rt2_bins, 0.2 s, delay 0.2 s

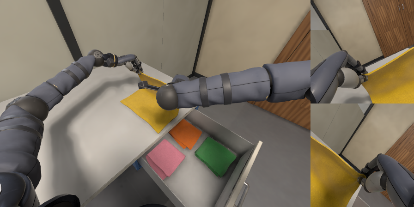R 579 48 939, 48 -4 -87, 86 -17 48, 0, tips 16 46 122, 17 60 127, 3 54 125, -12 49 122, -28 50 109. L 699 273 937, 27 -48 -84, -75 44 -49, 0, tips 16 -41 125, 21 -53 126, 3 -51 125, -13 -47 122, -27 -49 109. Base. Head 16 44. Camera 129 23 1288, 69 20 -69, 27 -96 0

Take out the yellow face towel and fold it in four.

0 112 136 123 127 124 128 255 128 128 128 128 128 128 128 128 128 128 128 128 128 128 128 111 136 123 126 125 128 255 128 128 128 128 128 128 128 128 128 128 128 128 128 128 128 128 128 128 128 128
